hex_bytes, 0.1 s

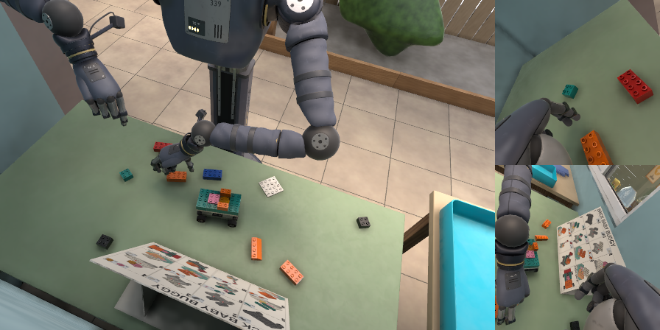R -278 549 536, 0 100 -1, 62 -1 -78, 28, tips 15 17 124, 15 76 126, 7 44 74, -10 40 66, -21 39 60. L -175 822 571, 0 100 0, 100 0 0, 88, tips 15 5 124, 24 -98 126, 6 -98 125, -10 -40 66, -21 -39 60. Base. Camera 883, 6 81 59, 100 -8 0

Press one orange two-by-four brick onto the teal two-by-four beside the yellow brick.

800800800800800800B3E8008008008008008008008008008008008008008008007FA80380780080080014B800800800800800800800800800800800800800800800800800800
